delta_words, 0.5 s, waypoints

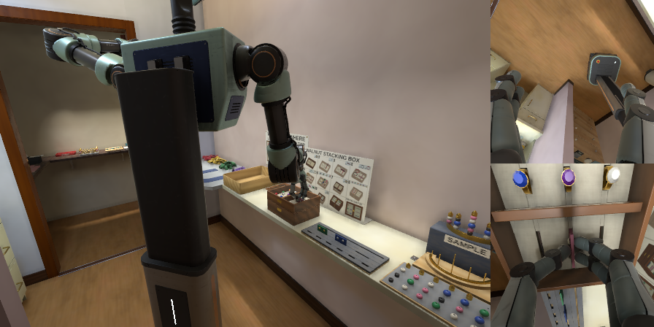R 242 467 1032, 9 100 5, 86 -10 49, 4, tips 0 -11 145, 12 11 146, -12 10 146. L -525 -43 1199, 0 100 0, 95 0 -31, 126, tips 0 75 145, 12 -74 147, -12 -74 147. Base. Camera 569, -1 26 97, 100 5 0

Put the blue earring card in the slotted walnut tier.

R right 1 up 10 open 8t500495500i500503500m500504500 L right 0 B500500500
